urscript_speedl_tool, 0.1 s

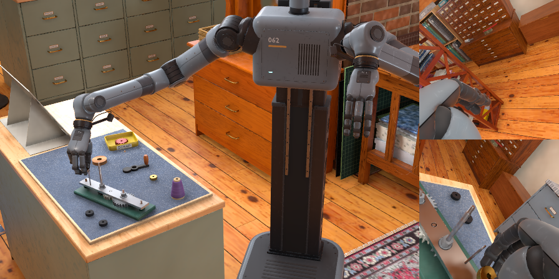R -458 993 1758, 1 100 0, -23 0 -97, 18, tips 17 31 123, 25 65 124, 6 65 124, -14 42 56. L 351 657 1372, 1 100 0, 28 0 96, 96, tips 17 13 122, 29 -106 123, 6 -107 125, -18 -107 121. Base. Camera 1094, -1 45 89, 100 3 0

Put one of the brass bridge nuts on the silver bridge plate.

speedl(in_tool([0.002, -0.003, 0.041, 0.00, 0.00, 0.00]), a=5) # right
rq_move(245) # right
set_thumb([0.000, 0.000, 0.000]) # right
set_index([0.000, 0.000, 0.000]) # right
set_middle([0.000, 0.000, 0.000]) # right
set_ring([0.000, 0.000, 0.000]) # right
speedl(in_tool([0.000, 0.000, 0.000, 0.00, 0.00, 0.00]), a=5) # left
rq_move(0) # left
set_thumb([0.000, 0.000, 0.000]) # left
set_index([0.000, 0.000, 0.000]) # left
set_middle([0.000, 0.000, 0.000]) # left
set_ring([0.000, 0.000, 0.000]) # left
set_base([0.000, 0.000, 0.00])
